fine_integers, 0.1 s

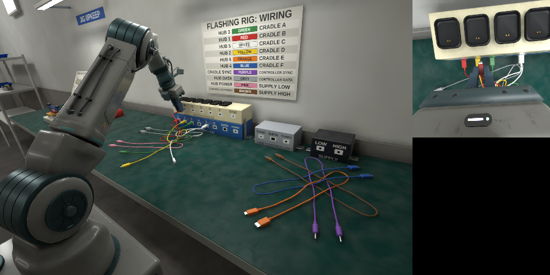R 681 326 110, 36 1 -93, 1 -100 0, 12. Base. Camera 22 -413 382, 68 61 -40, 64 -77 -9
68148,32642,10998,-30829,-161,-5755,1172,0,0,0

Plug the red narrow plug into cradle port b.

68267,32642,11030,-30828,-149,-5747,0,22,0,0
